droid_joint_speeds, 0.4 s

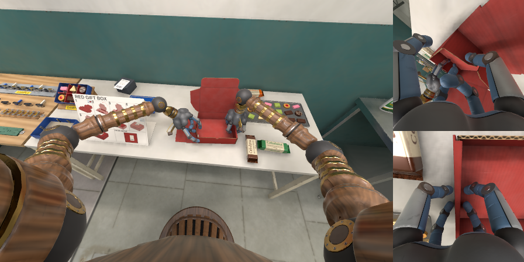R joints 41 55 -86 85 55 -91 -5, 710 -191 871, 0 -1 -100, 66 75 -1, 43, tips 0 -32 179, 31 0 179, -1 31 179, -32 0 179. L joints 54 63 -104 99 95 -48 -51, 647 48 935, 5 -71 -71, -5 70 -71, 32, tips 0 36 182, 89 0 179, 0 -15 179, 26 0 114. Torso joints 449. Base. Head 5 55. Camera 104 8 1683, 57 5 -82, 9 -100 0

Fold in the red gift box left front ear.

[0.00, 0.00, 0.00, 0.00, 0.00, 0.00, 0.00, 0.74, 0.000, 0.000, 0.000, 0.003, 0.002, 0.000, 0.003, 0.000, 0.000, 0.000, 0.000, 0.000, -0.05, -0.01, 0.02, -0.02, -0.02, 0.01, 0.03, 0.83, 0.000, 0.014, -0.010, 0.000, 0.000, 0.000, 0.000, 0.000, 0.000, 0.000, 0.000, 0.000, 0.000, 0.000, 0.000, 0.000, 0.00, 0.00]
